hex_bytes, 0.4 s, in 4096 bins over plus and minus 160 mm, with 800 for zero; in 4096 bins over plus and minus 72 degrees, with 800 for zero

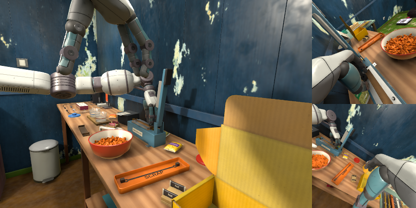R -92 -14 305, 0 100 0, 81 0 59, 119, tips 21 -14 152, 30 130 154, 6 130 155. L -25 244 823, -1 100 1, -44 -1 90, 31, tips 21 -32 153, 34 -84 154, 9 -84 154. Base. Camera 345, 0 18 98, 100 -2 0

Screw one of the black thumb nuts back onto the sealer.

8008008008008008000008008008008008008008008008007FE7EC7F68007FE4AEBC9800800800800800800800800800800800800
